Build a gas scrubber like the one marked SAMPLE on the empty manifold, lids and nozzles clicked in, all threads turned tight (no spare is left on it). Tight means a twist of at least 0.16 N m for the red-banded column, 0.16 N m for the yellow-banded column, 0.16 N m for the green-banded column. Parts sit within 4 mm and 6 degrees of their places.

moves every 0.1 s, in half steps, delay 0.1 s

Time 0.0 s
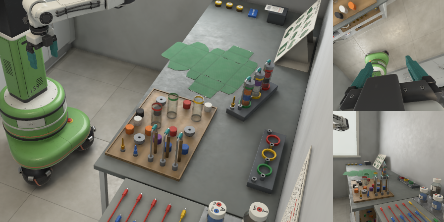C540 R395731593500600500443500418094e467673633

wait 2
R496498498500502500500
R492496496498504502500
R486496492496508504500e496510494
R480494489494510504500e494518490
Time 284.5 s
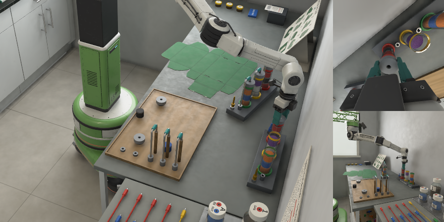C540 R635786583501600500427500432048e559703615

R500496500
R498494500
hold
hold
R500498500500500500500
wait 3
R500498500500500500518
hold
hold
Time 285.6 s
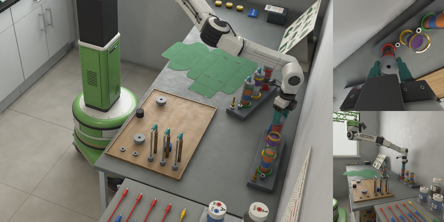C540 R635786583501600500427500432048e559703615

hold
R498500502
hold
R500498500
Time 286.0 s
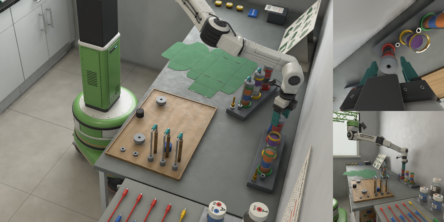C540 R635786583501600500427500432066e559702615

R500480500
R498458502
R472444509500498500500
R441446522500496502500e421454471
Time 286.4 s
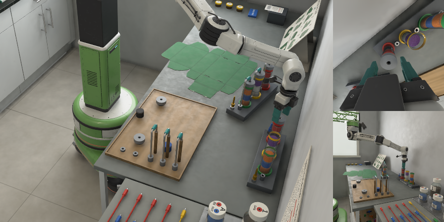C540 R635780584501600500427500432066e558700615

R411462533500492502500e397456469
R393484541500486500500e379468474
R382506544502484500500e377488482
R380520546502484500500e380496492
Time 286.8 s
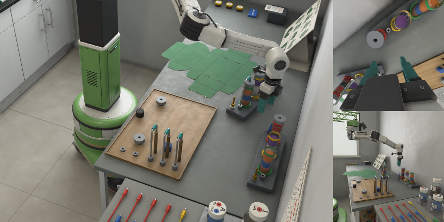C540 R616774591501600499432500426066e538692609

R384536546502484502500e390508500
R391546542502484502500e400512507
R395562541502486502500e412524511
R401568539502488500500e417526515
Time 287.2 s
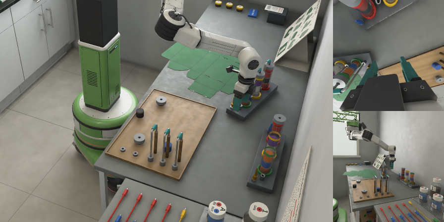C540 R592782600500600500441500419066e514693608

R413574535500490500500
R427578530500492500500
R451570518500494500500
R474558511
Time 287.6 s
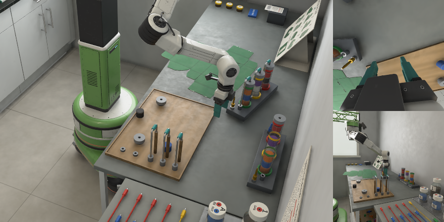C540 R575798607500600500447500415066e499700612

R490534504
R496512500
hold
R500500500
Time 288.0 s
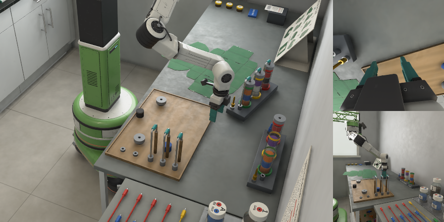C540 R573804607500600500448500415066e497706613

hold
B498506500
B495517500
B491528500
B490532500
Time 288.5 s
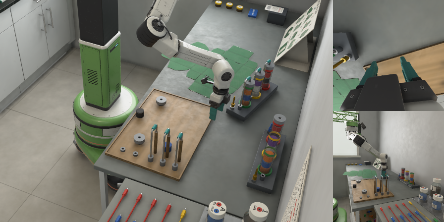C540 R573804612500600500448500415066e497706617

B491528500
B494518500
hold
hold
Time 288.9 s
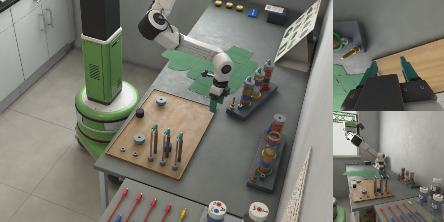C540 R574804623500600500448500415066e498706629

hold
hold
R478498509500510500500
R453496518500520500500
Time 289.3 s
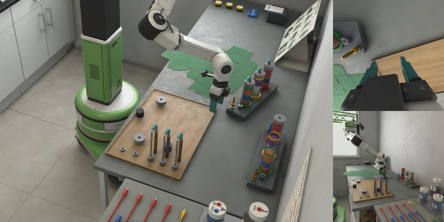C540 R574804623500600500447500415066e498706629

R425494530500536500500
R409494535500552500500
R399494539500562500500e396508559
R401492541500566500500e398506567
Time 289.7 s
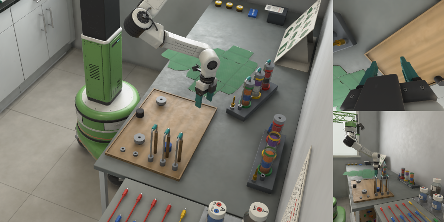C540 R557803629500600500424500435066e483707636

R403492541500568500500
R403494539502570500500
R401494539502570500500
R399496539500568500500
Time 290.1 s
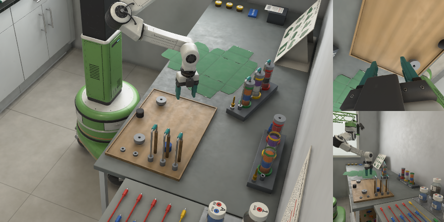C540 R536801637500600500402500480066e461709652

R397504541500564500500e422502612
R399514539500556502500
R425532530500538502500
R455544519500520500500
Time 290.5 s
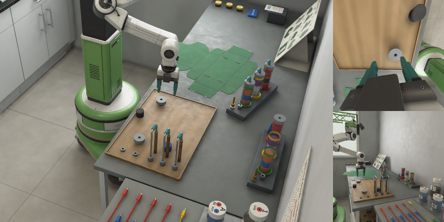C540 R515803646500600500403500524066e445710675

R482538507500508500500
R494522502
R500512500
R500506498
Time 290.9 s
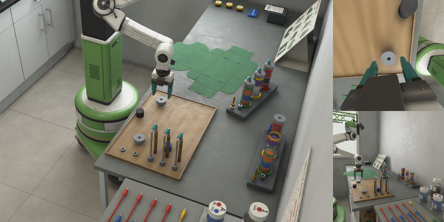C540 R512810647500600500404500529066e442715683

hold
hold
hold
R500518500
R500538500
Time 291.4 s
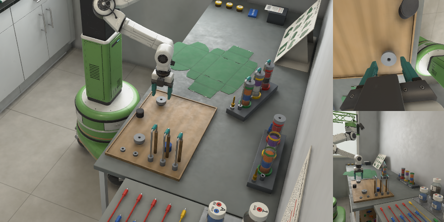C540 R512811647500600500404500529066e443715683

R500542500502500500500
R500534500
R500520500
hold
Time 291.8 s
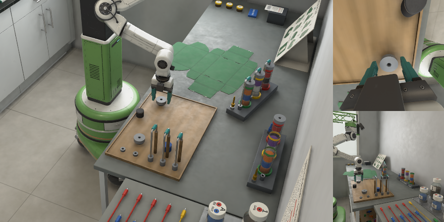C540 R512818647500600500404500529066e445720682

hold
hold
R500500500500500500464
hold
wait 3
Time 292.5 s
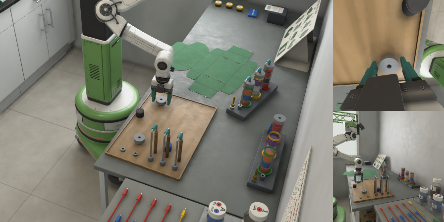C540 R512819647500600500404500529066e445721683

hold
hold
hold
R504488498
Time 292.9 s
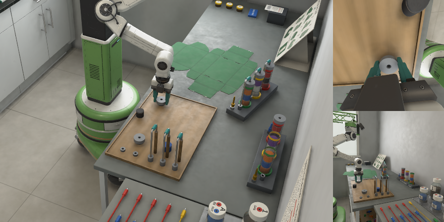C540 R512819647500600500404500529048e445721683

R508468494500498500500
R527450479500492500500
R553442456500484500500e524470429
R578444439500474500500e545470399
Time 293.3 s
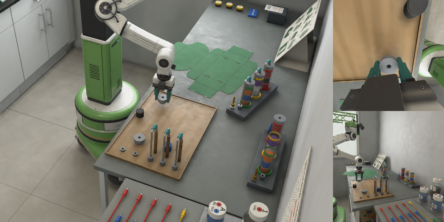C540 R514814645500600500404500527048e445718680

R590448429500468500500e562472390
R596452425500464500500e574474390
R601454423500460500500e579470397
R602456427500456500500e587470405
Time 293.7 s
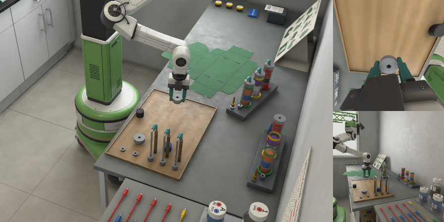C540 R532803631500600500400500505048e457712657

R608456435498454498500e595468413
R614456448498454498500
R617454460500454500500
R619454472500452500500
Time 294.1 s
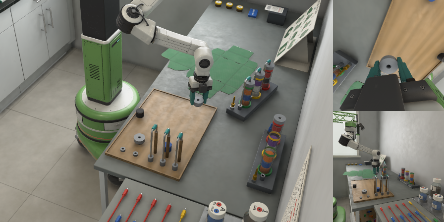C540 R555793617500600500404500472048e477705639

R623454486500452500500e606470449
R624454500500454500500e607470457
R626454510500456500500e611474466
R623458522500456498500e609482476
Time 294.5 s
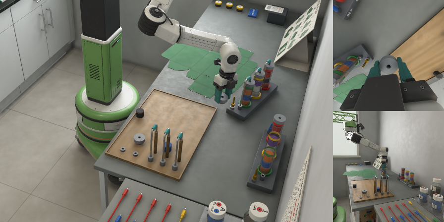C540 R581784614500600500419500441048e500700627

R623462526498458498500e609482484
R621470528498464500500e614484490
R617480528500468500500
R595496525500474500500
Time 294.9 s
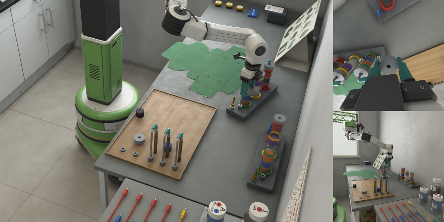C540 R607776619500600500440500420048e524696623

R566514516500484498500
R534524507500492498500
R512514502
hold
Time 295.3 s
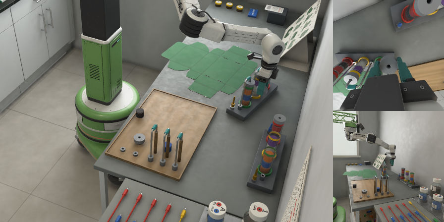C540 R622778622500600500451500413048e538699624

hold
hold
B500497500
B501489500
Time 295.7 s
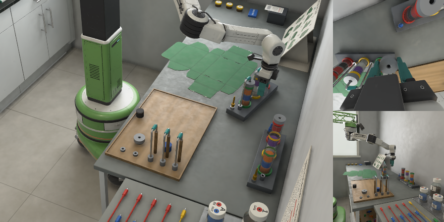C540 R622778622500600500452500412048e539699625

B502478500
B503467500
B503458500
B504451500
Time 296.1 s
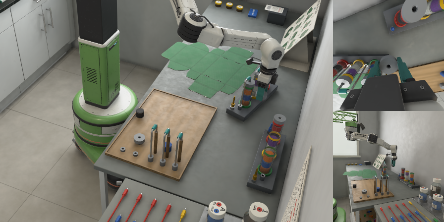C540 R619778612500600500452500412048e536699616

B505447500
B505445500
B504446500
B504449500
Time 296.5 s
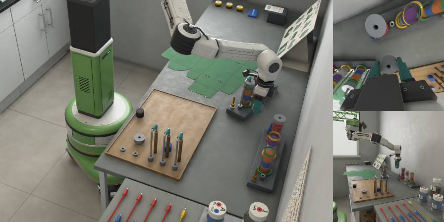C540 R612778589500600500452500412048e529699594

B504455499
R500500500500500502500 B503464499
R500500502 B502474500
B501485500
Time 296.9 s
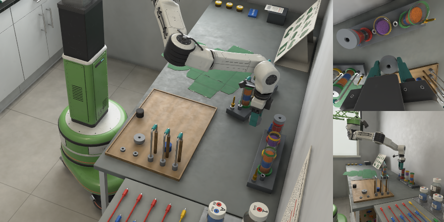C540 R606779572500600500452500413048e523699575

hold
hold
hold
hold
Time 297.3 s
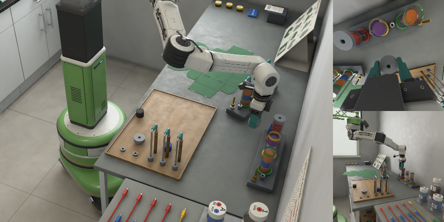C540 R605779570500600500452500413048e522699572

R522494493500504500500
R547486484500508500500
R573482472500512500500
R585480467500516500500e587496523
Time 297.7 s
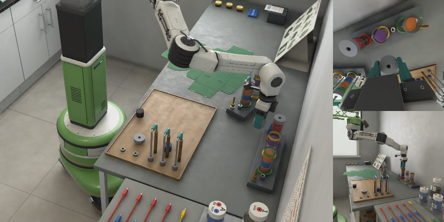C540 R611777567499600500448500414048e526699573

R577498472500514500500e579502527
R555516480498510500500e561512524
R526524489e532516515
R510518494e514510506
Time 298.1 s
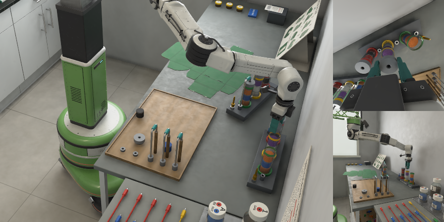C540 R626778562499600500441500419048e543700578

R502510498
R500506500
hold
hold
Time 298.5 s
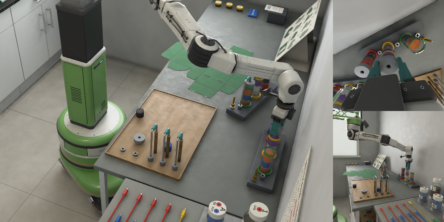C540 R626780562499600500441500419048e545702579

hold
R500502500
R500506500500500498500
R500510500
R500510500
R500512500
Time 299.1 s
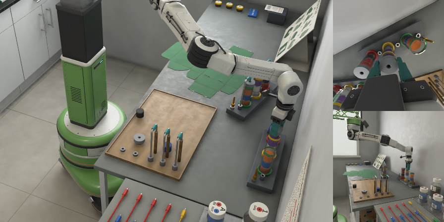C540 R626781561500600500441500419048e544703579

R500512500
R500510500
R500510500
R500510500
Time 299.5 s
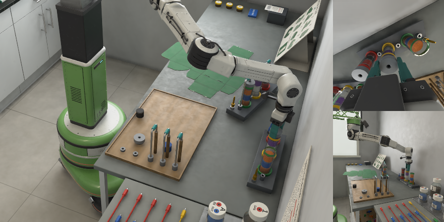C540 R626784561500600500441500419048e545704579

R500510500
R500510502
R498512502
R498516502
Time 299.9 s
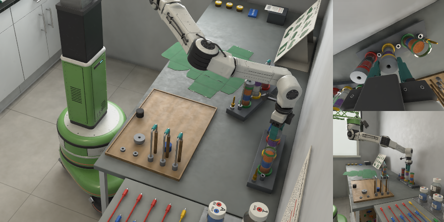C540 R626786561500600500441500419048e545705580

R498522502
R498524502
R498530502
R498534502
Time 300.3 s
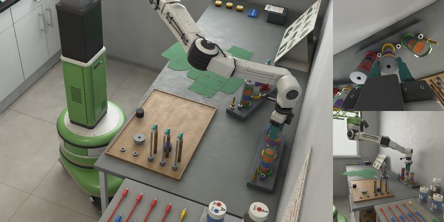C540 R626786561500600500441500420048e545706580

R500500500
hold
hold
R500498500500500500500
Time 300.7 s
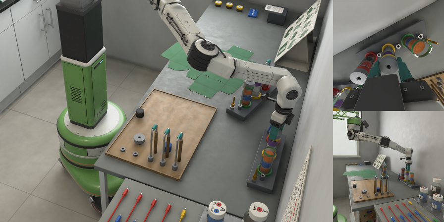C540 R627786561500600500440500420048e545706580

hold
hold
R498496502
R498494502
hold
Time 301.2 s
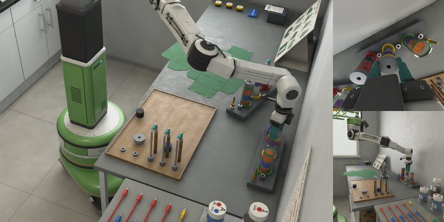C540 R626786561500600500440500420048e545706580

hold
R500498500
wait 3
R498498502500500500518
hold
hold
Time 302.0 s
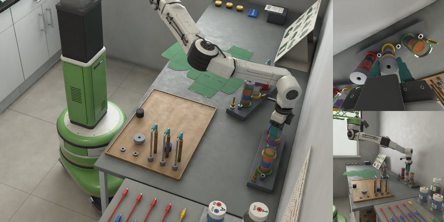C540 R626786561500600500440500420048e545706580

hold
R500500500
hold
R500490500
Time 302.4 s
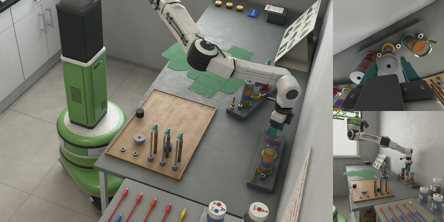C540 R626786561500600500440500420066e545706580

R500466500
R488450504
R458452513500504500500
R425466524500506500500e419472467
